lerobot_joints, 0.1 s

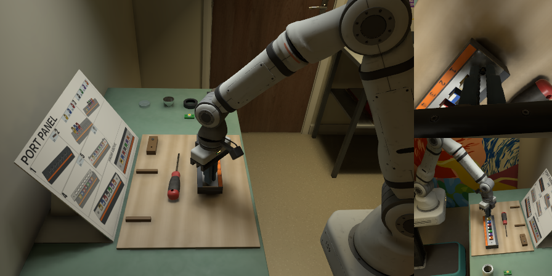R joints 28 23 115 0 42 -163, 469 -217 59, -1 0 -100, 71 70 0, 8. Torso joints 461. Base. Camera 529 409 674, -6 -80 -60, -100 5 3
{"j1.pos": 28.0, "j2.pos": 23.1, "j3.pos": 115.4, "j4.pos": 0.1, "j5.pos": 42.0, "j6.pos": -162.8, "grip.pos": 7, "t1.pos": 460.7, "forward.pos": 0.0, "left.pos": 0.0, "turn_left.pos": 0.0}

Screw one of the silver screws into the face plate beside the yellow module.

{"j1.pos": 28.2, "j2.pos": 23.3, "j3.pos": 115.2, "j4.pos": 0.0, "j5.pos": 41.9, "j6.pos": -162.9, "grip.pos": 0, "t1.pos": 460.7, "forward.pos": 0.0, "left.pos": 0.0, "turn_left.pos": 0.0}
